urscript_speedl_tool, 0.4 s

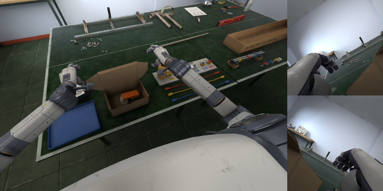R 42 435 578, -46 69 55, -31 -71 63, 61, tips 15 9 124, 21 85 126, 4 85 125, -12 85 121, -27 88 109. L -348 452 448, -10 76 64, 31 64 -70, 61, tips 15 -9 124, 24 -85 126, 6 -85 125, -10 -40 66, -21 -39 59. Base. Camera 1424, 0 82 57, 100 0 0

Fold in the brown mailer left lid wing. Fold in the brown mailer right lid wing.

speedl(in_tool([-0.011, 0.034, 0.084, 0.19, -0.05, 0.10]), a=5) # right
rq_move(91) # right
set_thumb([0.000, 0.000, 0.000]) # right
set_index([0.000, 0.000, 0.000]) # right
set_middle([0.000, 0.000, 0.000]) # right
set_ring([0.000, 0.000, 0.000]) # right
set_little([0.000, 0.000, 0.000]) # right
speedl(in_tool([0.001, -0.001, 0.000, 0.00, 0.00, 0.00]), a=5) # left
rq_move(94) # left
set_thumb([0.000, 0.000, 0.000]) # left
set_index([0.000, 0.000, 0.000]) # left
set_middle([0.000, 0.000, 0.000]) # left
set_ring([0.000, 0.000, 0.000]) # left
set_little([0.000, 0.000, 0.000]) # left
set_base([0.000, 0.000, 0.000])
